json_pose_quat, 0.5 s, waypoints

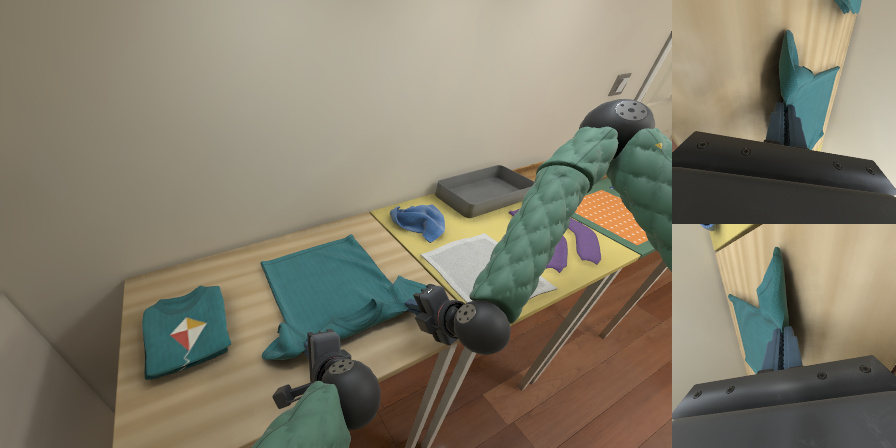R 627 -95 873, 76 -20 -62, -64 -5 -77, 3. L 692 152 873, 76 -20 -62, 53 -36 77, 3. Base. Camera 384 352 1464, 61 -52 -60, -65 -76 1
{"right": {"position": [0.627, -0.095, 0.873], "rotation": [0.227, -0.621, 0.651, -0.373], "gripper": 0.003}, "left": {"position": [0.692, 0.152, 0.873], "rotation": [0.317, 0.766, 0.470, 0.302], "gripper": 0.003}, "base": [0.000, 0.000, 0.000]}

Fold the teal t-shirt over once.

{"right": {"position": [0.627, -0.096, 0.873], "rotation": [0.230, -0.619, 0.652, -0.372], "gripper": 0.022}, "left": {"gripper": 0.022}}
